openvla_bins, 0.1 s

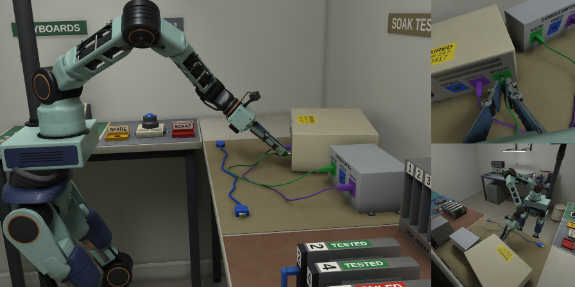R 198 14 1385, 76 65 6, -16 28 -95, 12. Camera 481, -3 -96 -28

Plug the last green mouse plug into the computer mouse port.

130 128 128 128 129 127 0
